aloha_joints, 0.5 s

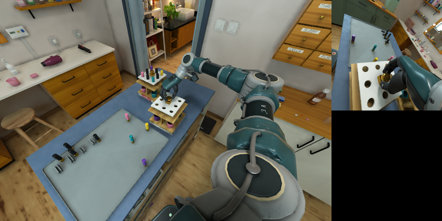R joints 69 74 -75 73 124 -72 -77, 544 -405 218, -3 5 -100, 38 92 3, 25, tips 15 26 124, 24 64 126, 6 67 126, -10 40 66, -21 39 60. Torso joints 855. Base. Head -39 48. Camera 158 -56 714, 50 -42 -76, -63 -78 2
[1.204, 1.284, -1.304, 1.275, 2.171, -1.264, -1.338, 0.26, 0.015, 0.026, 0.124, 0.024, 0.064, 0.126, 0.006, 0.067, 0.126, -0.010, 0.040, 0.066, -0.021, 0.039, 0.060, 0.855, 0.000, 0.000, 0.000, -0.683, 0.837]

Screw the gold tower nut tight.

[1.197, 1.485, -1.384, 1.698, 1.650, -0.742, -0.142, 0.04, 0.017, 0.045, 0.118, 0.022, 0.055, 0.123, 0.006, 0.054, 0.121, -0.010, 0.040, 0.061, -0.020, 0.040, 0.054, 0.855, 0.000, 0.000, 0.000, -0.683, 0.837]
